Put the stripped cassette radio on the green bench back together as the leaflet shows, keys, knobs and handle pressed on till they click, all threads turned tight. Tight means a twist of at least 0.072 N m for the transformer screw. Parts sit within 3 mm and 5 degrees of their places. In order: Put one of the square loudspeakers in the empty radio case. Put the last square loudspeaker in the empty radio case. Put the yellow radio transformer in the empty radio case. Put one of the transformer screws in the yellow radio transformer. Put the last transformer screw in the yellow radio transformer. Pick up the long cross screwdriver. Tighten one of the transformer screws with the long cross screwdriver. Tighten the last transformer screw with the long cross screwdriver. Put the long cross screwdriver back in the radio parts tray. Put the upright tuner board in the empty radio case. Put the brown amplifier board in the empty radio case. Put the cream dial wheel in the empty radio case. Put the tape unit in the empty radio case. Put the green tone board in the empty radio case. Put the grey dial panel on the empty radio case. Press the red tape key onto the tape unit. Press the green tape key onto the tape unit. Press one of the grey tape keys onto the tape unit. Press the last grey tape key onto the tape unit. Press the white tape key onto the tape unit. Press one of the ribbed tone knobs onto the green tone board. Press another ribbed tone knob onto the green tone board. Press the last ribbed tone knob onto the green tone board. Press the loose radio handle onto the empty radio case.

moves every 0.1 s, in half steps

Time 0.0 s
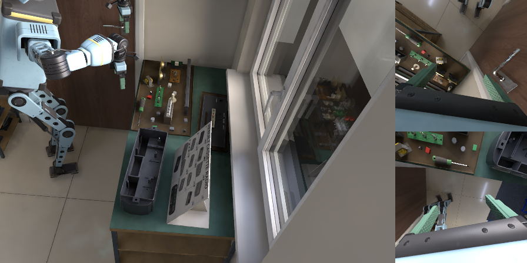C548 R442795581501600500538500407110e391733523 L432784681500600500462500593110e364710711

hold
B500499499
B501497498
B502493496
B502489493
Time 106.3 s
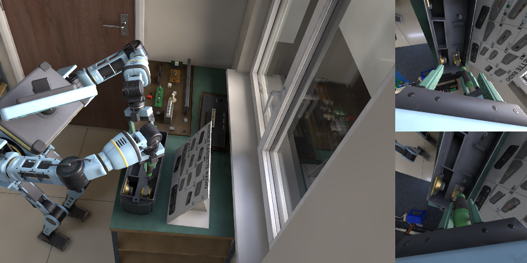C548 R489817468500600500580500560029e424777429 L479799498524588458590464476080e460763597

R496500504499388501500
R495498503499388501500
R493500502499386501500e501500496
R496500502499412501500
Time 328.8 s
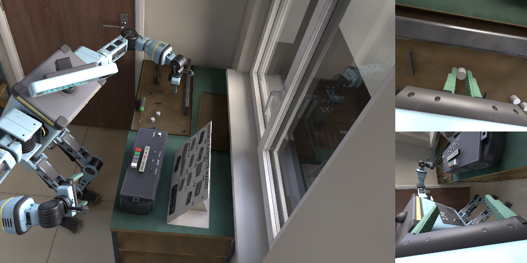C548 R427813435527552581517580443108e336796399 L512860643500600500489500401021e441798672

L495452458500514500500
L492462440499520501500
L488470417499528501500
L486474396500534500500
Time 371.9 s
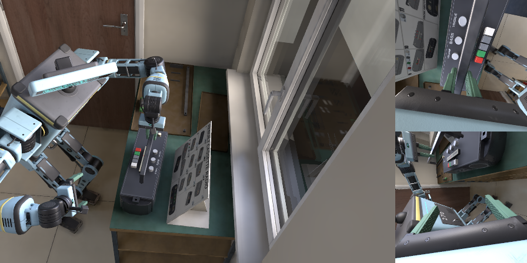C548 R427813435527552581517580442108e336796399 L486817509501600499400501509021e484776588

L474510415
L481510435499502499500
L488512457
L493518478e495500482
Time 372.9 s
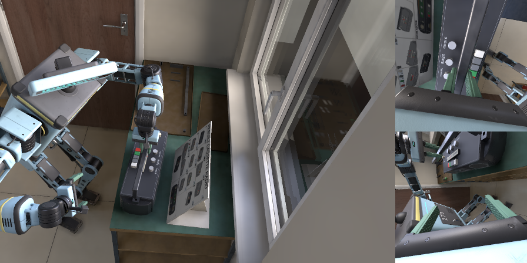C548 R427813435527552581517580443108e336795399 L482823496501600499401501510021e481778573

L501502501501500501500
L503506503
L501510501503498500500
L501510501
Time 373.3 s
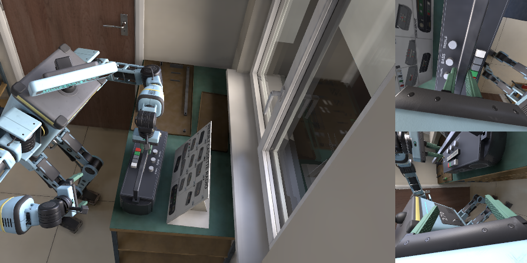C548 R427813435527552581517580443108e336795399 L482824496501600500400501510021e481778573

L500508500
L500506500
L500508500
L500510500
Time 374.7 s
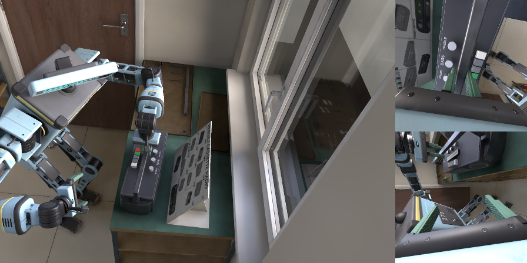C548 R427813435527552581517580443108e336795399 L482826496501600499400501510021e481779573

hold
hold
L502500504501500501490
hold
hold
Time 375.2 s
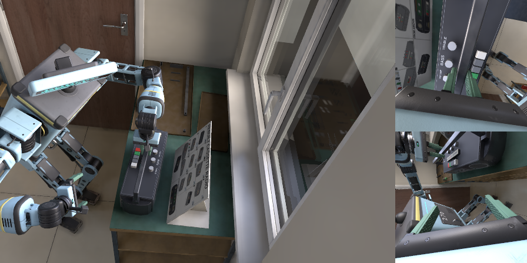C548 R427813435527552581517580443108e336795399 L482826496500600499400500510021e481780573

L500498503501500499500
hold
hold
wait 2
L503500503
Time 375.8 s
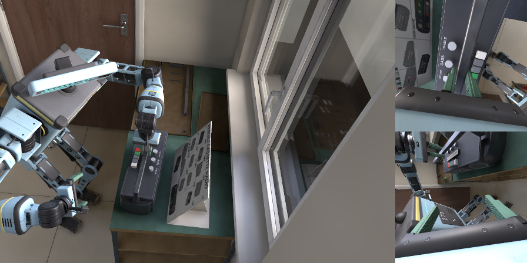C548 R427813435527552581517580443108e336795399 L482826496500600499400500510021e481780573

L503502503500502500500
hold
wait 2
L500502503501500499500
L499506501
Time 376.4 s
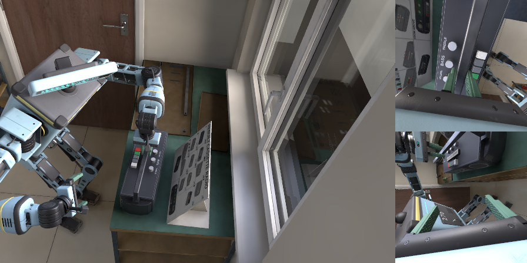C548 R427813435527552581517580443108e336795399 L482826496500600498401500510021e481780573

L500510503
L500510503500500500500
L500508503
L501506501501500499500
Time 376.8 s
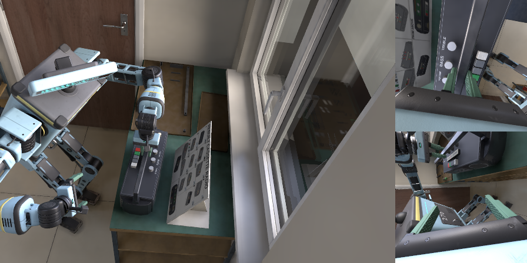C548 R427813435527552581517580443108e336795399 L482828496501600497401501510021e482781574

L500508500
L501512501
L501514501
L501518501
L501520501
L501524501
L501528501
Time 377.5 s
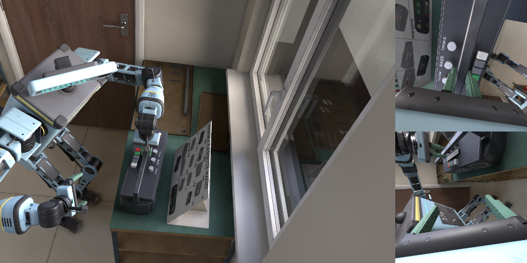C548 R427813435527552581517580442108e336795399 L482828496501600497401501510021e482781574

L501530501
L501500501
hold
hold
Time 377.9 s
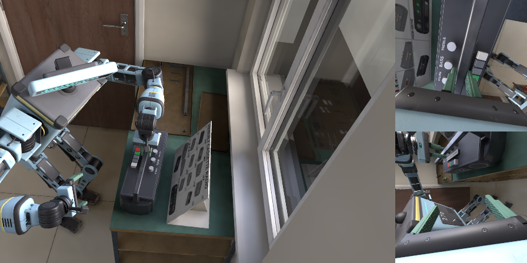C548 R427813435527552581517580443108e336795399 L482829496501600497401501510021e482781574

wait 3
L501500501501500499510
L501500501503500500508
hold
hold
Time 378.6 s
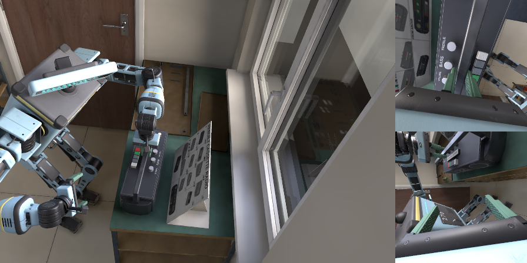C548 R427813435527552581517580443108e336795399 L482829496501600498401501510021e482781574

hold
hold
hold
hold
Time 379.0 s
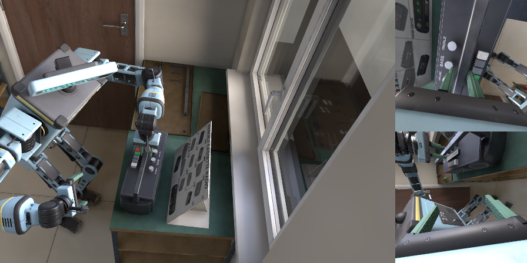C548 R427813435527552581517580443108e336795399 L483829496501600498401501510029e482781574

L499492501500500500506
L500478500
L499460501500500500515
L499446504
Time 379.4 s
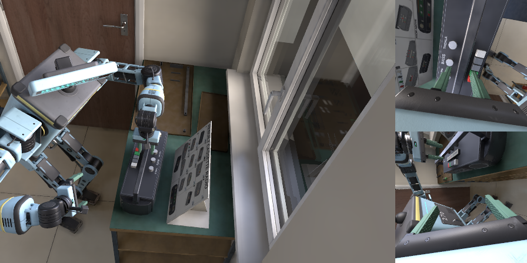C548 R427813435527552581517580443108e336795399 L482822496501600498401501510045e481779574

L498446514500500500506
L496460526
L493472544
L491482564
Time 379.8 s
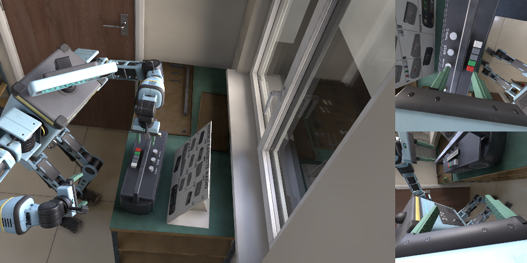C548 R427813435527552581517580443108e336795399 L481814504501600498401501510051e482774579

L488488583500500500506
L487490596
L486488597
L485490591
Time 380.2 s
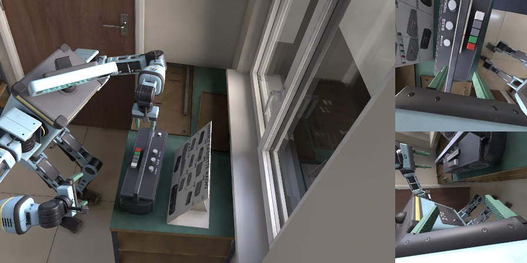C548 R427813435527552581517580443108e336795399 L479812521502600498401502510057e484774597

L489492573501500501503e496498574
L492494551e494496548
L496498529e496498529
L498500511
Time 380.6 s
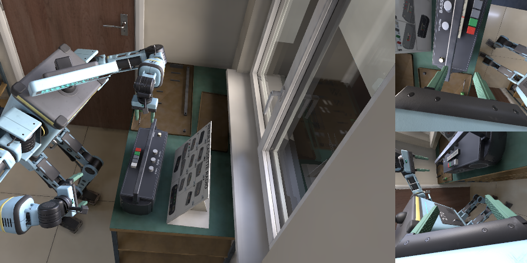C548 R427813435527552581517580443108e336795399 L477811534501600498401501510060e483774609

hold
hold
hold
hold
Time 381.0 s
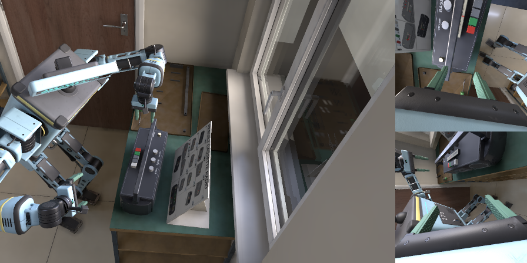C548 R427813435527552581517580443108e336795399 L477811534501600498401501510060e483774609

hold
hold
hold
hold
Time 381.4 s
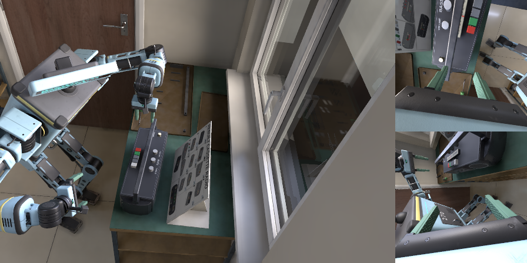C548 R427813435527552581517580443108e336795399 L477811534501600499401501510060e483774609

done
